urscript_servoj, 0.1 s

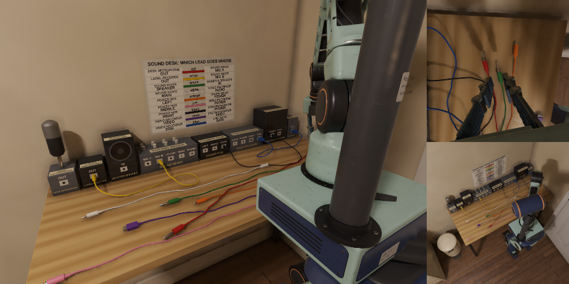R joints 38 29 -7 116 -3 27 29, 356 -346 89, 5 -16 -99, -95 -32 0, 25. Torso joints 315. Base. Camera -237 444 437, 82 -43 -36, -47 -88 -2
servoj([0.6642, 0.4984, -0.1235, 2.0286, -0.0466, 0.4658, 0.5115])
rq_move(209)
set_torso([0.315])
set_base([0.000, 0.000, 0.0000])

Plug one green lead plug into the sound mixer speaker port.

servoj([0.6607, 0.5020, -0.1246, 2.0308, -0.0476, 0.4603, 0.5137])
